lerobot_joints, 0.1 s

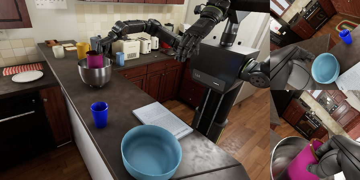R joints -12 107 17 100 89 -40 24, 551 -441 1307, 28 2 -96, 96 -1 28, 1, tips 14 30 104, 17 46 106, 5 42 103, -10 42 102, -23 51 92. L joints 157 26 -120 100 115 -72 63, 465 71 1452, 0 0 -100, -100 0 0, 81, tips 13 10 103, 18 -89 104, 3 -89 105, -11 -90 102, -24 -88 86. Torso joints 884. Camera 905 372 1609, -51 -68 -52, -81 58 5
{"right_j1.pos": -11.7, "right_j2.pos": 106.9, "right_j3.pos": 16.9, "right_j4.pos": 100.4, "right_j5.pos": 89.3, "right_j6.pos": -40.0, "right_j7.pos": 23.6, "right_grip.pos": 1, "right_thumb_x.pos": 14.4, "right_thumb_y.pos": 30.2, "right_thumb_z.pos": 104.3, "right_index_x.pos": 17.3, "right_index_y.pos": 45.7, "right_index_z.pos": 106.0, "right_middle_x.pos": 5.2, "right_middle_y.pos": 41.9, "right_middle_z.pos": 102.5, "right_ring_x.pos": -10.1, "right_ring_y.pos": 42.3, "right_ring_z.pos": 101.9, "right_little_x.pos": -22.7, "right_little_y.pos": 51.1, "right_little_z.pos": 91.8, "left_j1.pos": 156.7, "left_j2.pos": 26.2, "left_j3.pos": -119.6, "left_j4.pos": 100.0, "left_j5.pos": 114.7, "left_j6.pos": -71.9, "left_j7.pos": 62.8, "left_grip.pos": 100, "left_thumb_x.pos": 12.7, "left_thumb_y.pos": 10.4, "left_thumb_z.pos": 103.3, "left_index_x.pos": 17.7, "left_index_y.pos": -89.0, "left_index_z.pos": 104.3, "left_middle_x.pos": 3.3, "left_middle_y.pos": -89.5, "left_middle_z.pos": 105.3, "left_ring_x.pos": -10.5, "left_ring_y.pos": -90.1, "left_ring_z.pos": 102.1, "left_little_x.pos": -23.7, "left_little_y.pos": -87.9, "left_little_z.pos": 85.8, "t1.pos": 884.4}

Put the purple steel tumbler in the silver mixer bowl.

{"right_j1.pos": -11.4, "right_j2.pos": 106.7, "right_j3.pos": 16.7, "right_j4.pos": 100.6, "right_j5.pos": 89.0, "right_j6.pos": -40.1, "right_j7.pos": 23.8, "right_grip.pos": 7, "right_thumb_x.pos": 13.5, "right_thumb_y.pos": 27.2, "right_thumb_z.pos": 104.3, "right_index_x.pos": 17.3, "right_index_y.pos": 50.8, "right_index_z.pos": 106.0, "right_middle_x.pos": 5.2, "right_middle_y.pos": 46.5, "right_middle_z.pos": 103.0, "right_ring_x.pos": -10.1, "right_ring_y.pos": 47.8, "right_ring_z.pos": 101.9, "right_little_x.pos": -22.7, "right_little_y.pos": 55.6, "right_little_z.pos": 91.8, "left_j1.pos": 156.7, "left_j2.pos": 26.2, "left_j3.pos": -119.6, "left_j4.pos": 100.0, "left_j5.pos": 114.7, "left_j6.pos": -71.9, "left_j7.pos": 62.8, "left_grip.pos": 100, "left_thumb_x.pos": 12.7, "left_thumb_y.pos": 10.4, "left_thumb_z.pos": 103.3, "left_index_x.pos": 17.7, "left_index_y.pos": -89.0, "left_index_z.pos": 104.3, "left_middle_x.pos": 3.3, "left_middle_y.pos": -89.5, "left_middle_z.pos": 105.3, "left_ring_x.pos": -10.5, "left_ring_y.pos": -90.1, "left_ring_z.pos": 102.1, "left_little_x.pos": -23.7, "left_little_y.pos": -87.9, "left_little_z.pos": 85.8, "t1.pos": 884.5}
